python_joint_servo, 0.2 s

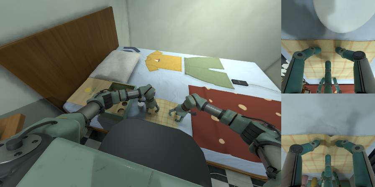R joints 58 33 -85 84 -130 77 60, 503 -151 519, 1 20 -98, -85 51 9, 48, tips 0 -34 147, 28 16 147, -27 15 147. L joints 53 17 -75 77 -144 89 57, 503 31 520, -1 -21 -98, 88 46 -10, 44, tips 0 31 147, 26 -15 147, -26 -15 147. Torso joints 183. Base. Camera 100 20 1214, 62 17 -77, 26 -96 0
right.servo_j([1.009, 0.581, -1.481, 1.459, -2.277, 1.338, 1.049])
right.gripper.move(0.048)
right.move_thumb(0.000, -0.034, 0.147)
right.move_index(0.028, 0.016, 0.147)
right.move_middle(-0.027, 0.015, 0.147)
left.servo_j([0.920, 0.296, -1.306, 1.336, -2.517, 1.549, 1.003])
left.gripper.move(0.044)
left.move_thumb(0.000, 0.031, 0.147)
left.move_index(0.026, -0.015, 0.147)
left.move_middle(-0.026, -0.015, 0.147)
torso.move(0.183)
base.move(0.000, 0.000, 0.000)

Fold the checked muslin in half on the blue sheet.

right.servo_j([0.999, 0.593, -1.482, 1.471, -2.275, 1.337, 1.051])
right.gripper.move(0.039)
right.move_thumb(0.000, -0.028, 0.146)
right.move_index(0.024, 0.013, 0.147)
right.move_middle(-0.023, 0.013, 0.147)
left.servo_j([0.915, 0.309, -1.307, 1.359, -2.521, 1.552, 1.013])
left.gripper.move(0.034)
left.move_thumb(0.000, 0.026, 0.147)
left.move_index(0.021, -0.012, 0.147)
left.move_middle(-0.021, -0.012, 0.147)
